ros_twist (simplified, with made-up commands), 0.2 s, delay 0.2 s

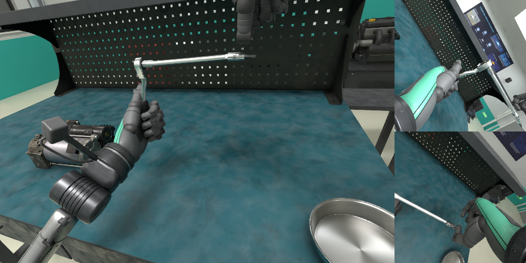R 576 69 1102, 0 -1 -100, 100 2 0, 12, tips 18 28 107, 17 66 108, 6 44 74, -10 40 66, -22 39 60. L 579 210 997, 66 -73 20, -74 -67 -3, 0, tips 54 -100 78, 23 -41 58, 6 -39 52, -12 -38 48, -29 -41 48. Head 19 13. Camera 234 30 1158, 80 32 -51, 31 -95 -10

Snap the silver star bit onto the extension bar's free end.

right_twist: {linear: {x: -0.007, y: -0.002, z: 0.000}, angular: {x: 0.00, y: 0.00, z: 0.00}}
right_gripper: {position: 0.012}
right_thumb: {thumb_x: 0.000, thumb_y: 0.000, thumb_z: 0.000}
right_index: {index_x: 0.000, index_y: 0.000, index_z: 0.000}
right_middle: {middle_x: 0.000, middle_y: 0.000, middle_z: 0.000}
right_ring: {ring_x: 0.000, ring_y: 0.000, ring_z: 0.000}
right_little: {little_x: 0.000, little_y: 0.000, little_z: 0.000}
left_twist: {linear: {x: 0.000, y: 0.000, z: 0.000}, angular: {x: 0.00, y: 0.00, z: 0.00}}
left_gripper: {position: 0.000}
left_thumb: {thumb_x: 0.000, thumb_y: 0.000, thumb_z: 0.000}
left_index: {index_x: 0.000, index_y: 0.000, index_z: 0.000}
left_middle: {middle_x: 0.000, middle_y: 0.000, middle_z: 0.000}
left_ring: {ring_x: 0.000, ring_y: 0.000, ring_z: 0.000}
left_little: {little_x: 0.000, little_y: 0.000, little_z: 0.000}
head: {pan: 0.00, tilt: 0.00}
